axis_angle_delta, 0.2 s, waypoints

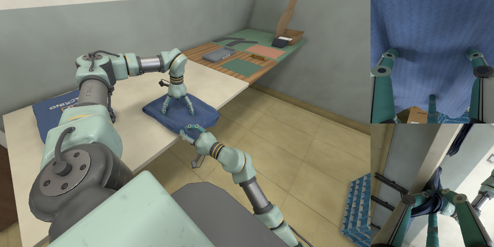R 367 345 825, -1 99 -17, 0 17 99, 8, tips 0 -6 148, 11 9 148, -12 9 148. L 462 491 821, 0 0 -100, 71 71 0, 142, tips 0 82 146, 71 -41 147, -71 -41 147. Base. Head 45 45. Camera 82 60 1287, 50 50 -71, 71 -71 0

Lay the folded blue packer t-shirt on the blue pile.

right position: 0.1 0.0 0.1; gripper: 1.2; thumb: 0.0 2.1 -1.3; index: -2.3 -1.6 -1.7; middle: 2.4 -1.5 -1.6
left position: -0.1 0.0 -0.3; rotation: -0.66 0.70 0.28 0.3; thumb: 0.0 -0.2 0.1; index: -0.1 0.0 0.0; middle: 0.1 0.1 0.0
base: 0.0 0.0 0.0
head: -0.1 0.0
